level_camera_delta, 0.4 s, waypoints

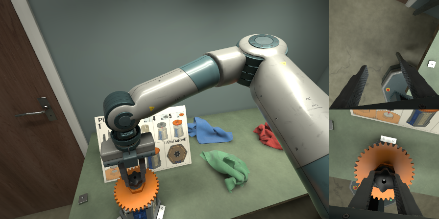R -91 425 252, 0 100 0, 95 0 30, 38. L -563 358 216, 0 100 0, 72 0 69, 70. Base. Camera 625, 0 54 84, 100 0 0

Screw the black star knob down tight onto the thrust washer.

R500500500500620500462 L500500500500501500500 B500500500
